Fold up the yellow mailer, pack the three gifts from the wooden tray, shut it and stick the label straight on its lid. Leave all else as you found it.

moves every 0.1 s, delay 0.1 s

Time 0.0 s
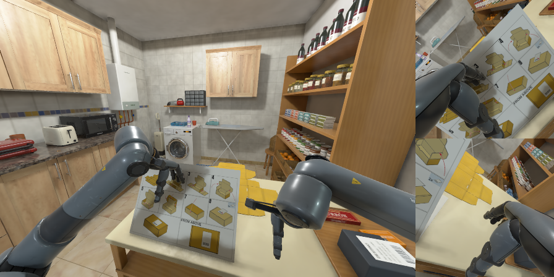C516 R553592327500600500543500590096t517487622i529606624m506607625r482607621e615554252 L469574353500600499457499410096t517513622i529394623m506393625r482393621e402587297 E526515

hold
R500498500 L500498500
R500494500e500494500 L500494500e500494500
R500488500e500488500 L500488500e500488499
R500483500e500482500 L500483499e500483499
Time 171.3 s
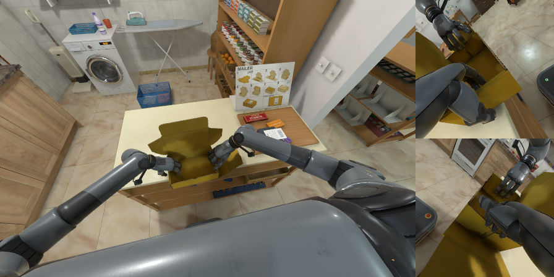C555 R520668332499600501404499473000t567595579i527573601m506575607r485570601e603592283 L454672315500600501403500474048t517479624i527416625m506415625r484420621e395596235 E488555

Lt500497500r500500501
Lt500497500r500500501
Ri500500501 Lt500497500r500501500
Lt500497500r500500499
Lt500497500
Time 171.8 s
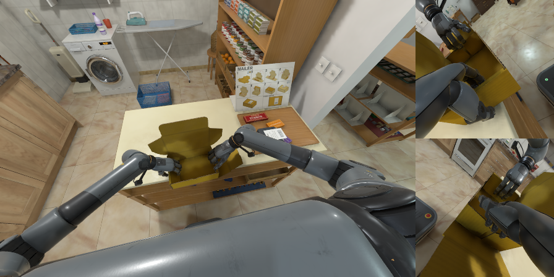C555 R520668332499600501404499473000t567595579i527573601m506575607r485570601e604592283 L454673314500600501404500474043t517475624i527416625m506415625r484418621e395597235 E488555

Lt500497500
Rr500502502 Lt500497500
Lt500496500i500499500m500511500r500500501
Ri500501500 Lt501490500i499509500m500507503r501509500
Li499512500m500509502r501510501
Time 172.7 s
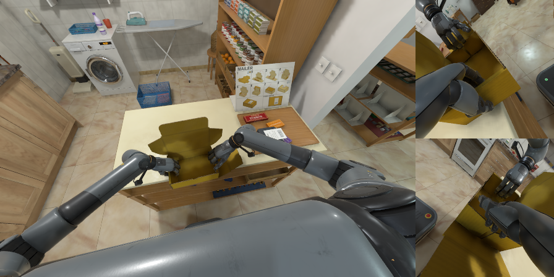C555 R520668332499600501404499473000t567595579i527573601m506575607r485570602e604592283 L454673314500600500404500474022t518464624i526426625m506426627r485426622e395597235 E488555

Rr500502501 Lt502489496m500515495r500504500
Lt502487496r500505500
Lt503485494i500505499
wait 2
Ri500500501 Lt500497500
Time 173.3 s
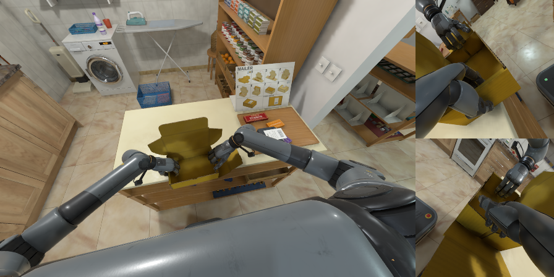C555 R520668332499600501404499473000t567595579i527573600m506575607r485571601e603592283 L454673314500600500403500474020t519464624i526428625m506428627r485429622e395597235 E488555

Lt502485496i499507501m500512498r501511499
L499500501t503482495m500511499r501509500
Ri500500501r500501501
hold
Rr500500501 Lm500511497
Ri500500502
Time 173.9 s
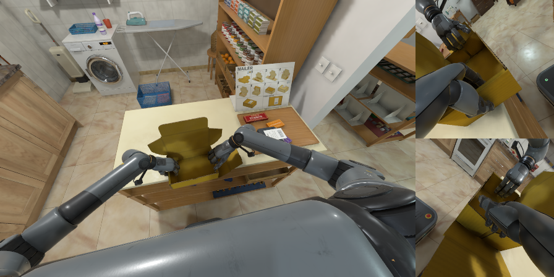C555 R520668332499600500404499473000t567595579i527573601m506575607r485571602e603592283 L454673315501600501403501474020t519466625i526430627m506430628r486431624e395597235 E488555

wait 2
R501504499500500499500
hold
Ri500501501
hold
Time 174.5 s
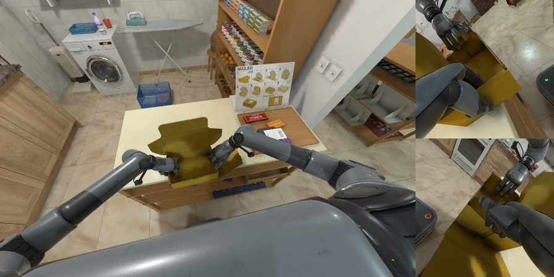C555 R520667332499600501404499474000t567595579i527573601m506575607r485570602e603592283 L454673315501600501403501474020t519466625i526430627m506430628r486432624e395597235 E488555

hold
Lt504478491i499511498m500510496r501512497
Lt504475489m500514496r501514496
Li499510499
Lt504474489m500512497
Lr501511497
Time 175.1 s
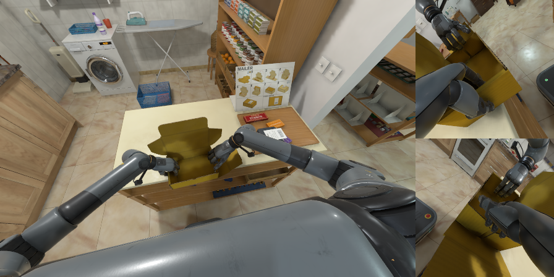C555 R520667331499600501404499474000t567595579i527573601m506575607r485571602e604592283 L454673314501600501403501475019t519467624i525432627m506432628r486434623e395597235 E488555

Lt504473489
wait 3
Lt503478492i499512497m500512496r501514496
Rr501500500 Lt503476491m500513496r501515495
Ri500499500 Li499512498
Lm500511497r501513495
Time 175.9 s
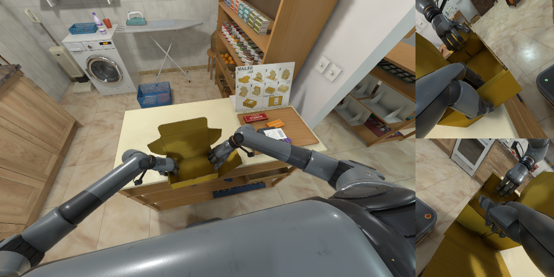C555 R520667331499600501404499474000t567595579i527574601m506575607r485571602e603592283 L454673315501600501403501475018t519468625i525434627m506433628r486435623e395597235 E488555

Li499508498
Lr501510496
R503504500 Lr501511496
hold
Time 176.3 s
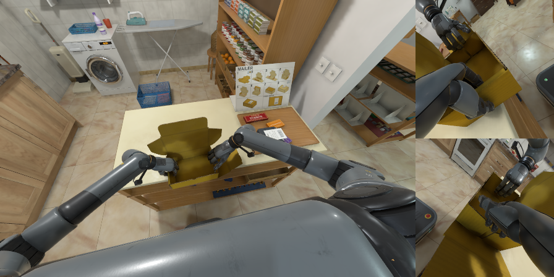C555 R520668331499600501404499474000t567595579i527573601m506575607r485571602e604592283 L454673314500600500403501474013t519466624i525437626m506437627r486438622e395597235 E488555

hold
hold
hold
R502504499i500499501r500499500
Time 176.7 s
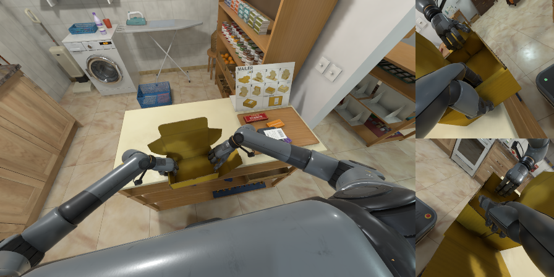C555 R520668332499600501404499474000t567595579i527573601m506575607r485571601e604592283 L454673314500600500403500474011t519465624i525438626m506437627r486439622e395597235 E488555

hold
L500502501
L500504501
L500505501
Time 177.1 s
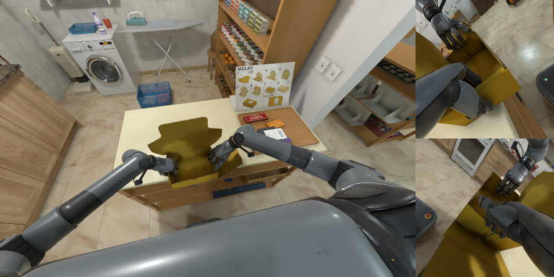C555 R520668332499600501404499474000t567595579i527572601m506575607r485570601e604592283 L454673315500600500403500474011t519465624i525438626m506438627r486439622e395597235 E488555

Rr500501500 L500507500
L500509500
Ri500500501 L499510500
L499511500
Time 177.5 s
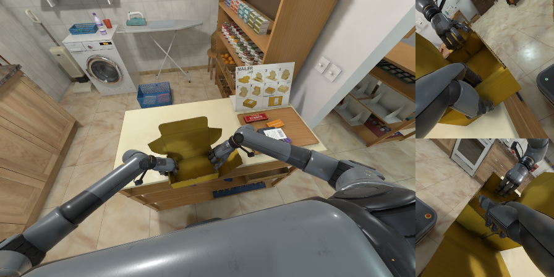C555 R520668332499600501403499474000t567595579i527572601m506575607r485570601e603592283 L454673315500600501403501475010t519465624i525438626m506438627r486439622e395597236 E488555

Rr500501501 L499512500
Ri500501502
L499510500
L499508500
L499506500
hold
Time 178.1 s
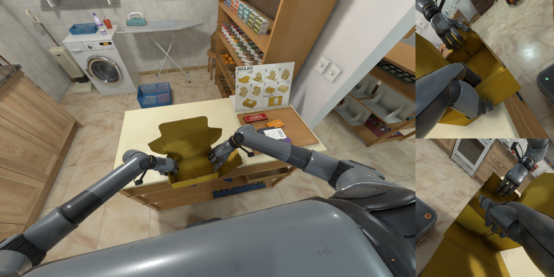C555 R520668332499600501404499474000t567595579i527572601m506575607r485570601e603592284 L454673315500600501403501475010t519465624i525438626m506438627r486440621e395597236 E488555

Ri500501501 L499506500
Li499507498m500507497
Li499508498m500509497
Li499509498
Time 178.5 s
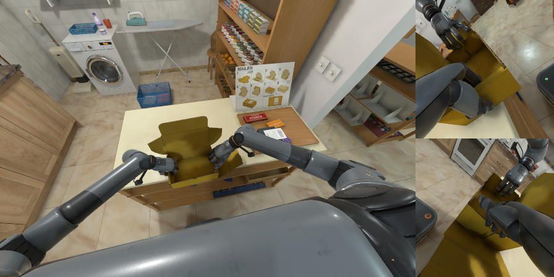C555 R520667332499600501404499474000t567595579i527573601m506575607r485570601e604592283 L454673315500600501403500475010t519465624i525438626m506438627r486440621e395597235 E488555

Lm500509497
Li499507498r501509497
Rr500501501 L501504500499499500500t503480492i499507497m500508497r501510496
hold
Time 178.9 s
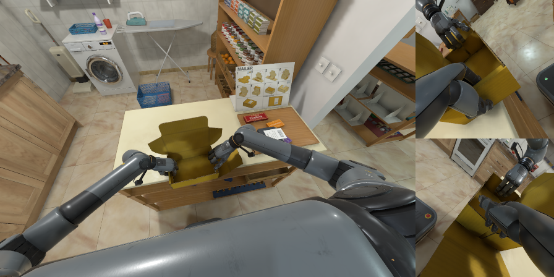C555 R520668332499600501404499474000t567595579i527573601m506575607r485570601e604592283 L454674315500600501403500474004t519463623i524442625m506442626r486442621e396597235 E488555

hold
R501501500
R501497499
R501492499r500501501
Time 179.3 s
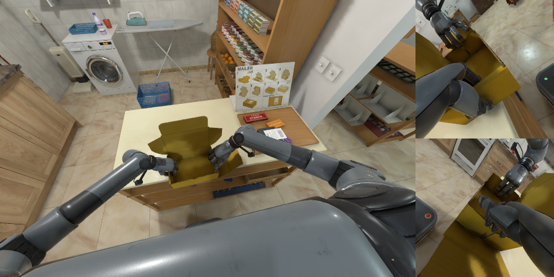C555 R520667332499600501404499474000t567595579i527573601m506575607r485571602e604592283 L454674315500600501403500474004t519463623i524442625m506442626r487443621e396597235 E488555

R502487500i500501500
R504479500r500499500
R507471500500501500500i500500499r500499499
R510465499i500499499
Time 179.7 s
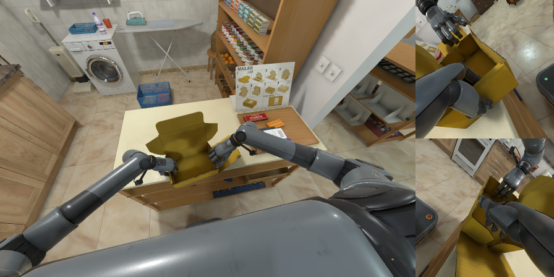C555 R521661331500600501404500474000t567595579i527574602m506575607r485571603e606589282 L454674315500600500403500474004t520462623i525441625m506443626r487445620e395597235 E488555

R511463499 Lm500508496r501508496
R507475500 Lm500509496r501510495
R503491501 Lr501511495
R500499501 Lm500509496r501510495
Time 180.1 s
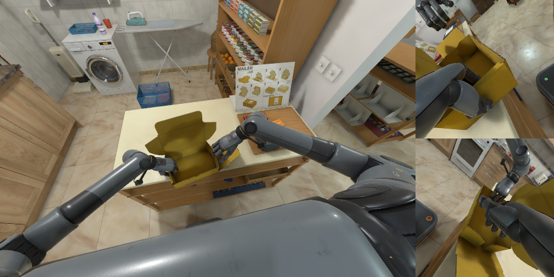C555 R525647331500600501403500474000t567595579i527573601m506575607r485570602e612582282 L454674315500600500403500474003t520462623i525441625m506444625r487447619e395597235 E488555

Li499509497
Lm500509496r501509495
hold
Rt501499501i500500502
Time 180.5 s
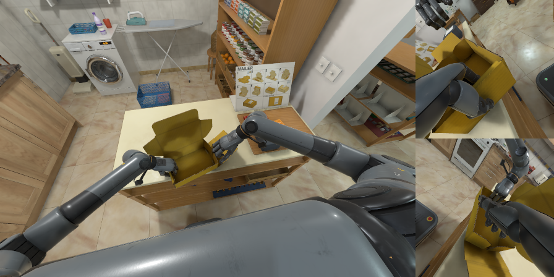C555 R525647331500600501403500474000t567595579i527573601m506575607r485570602e612582281 L454674315500600500403500474003t521462623i525441625m506445625r487449618e396597235 E488555

Rt510484511i500505511m500503503r500501501
Rt508453530i501516521m500510510r500507509
Rt485425541i502527519m500520514r499520517
Rt444411531i502525509m500526513r498530516
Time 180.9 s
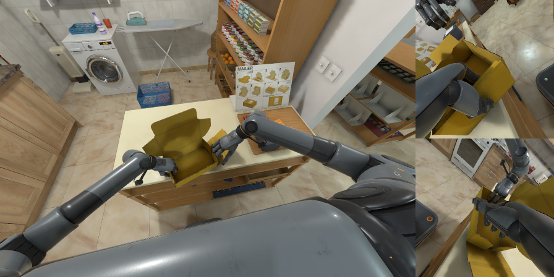C555 R525647331500600501403500474000t576578592i527580615m506579612r485572605e612582282 L454674315500600500403500474003t522462623i525441625m506445625r487451618e396597235 E488555

Rt448441515m500518506r498527509
Rt463466499i501505499m500509502
Rt485486497m500504501
Rt493493498r500501500
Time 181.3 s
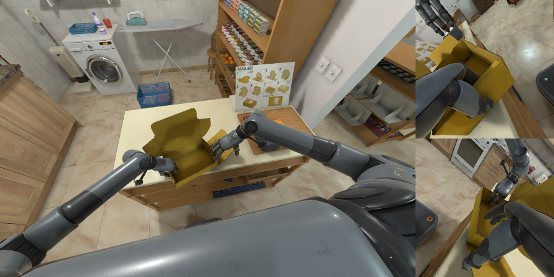C555 R525647331500600501403500474094t524494624i529605624m506604624r482606621e612582282 L454674315500600500403500474003t522462623i525441625m506445625r487451618e396597235 E488555

hold
hold
hold
L500503499500503500500
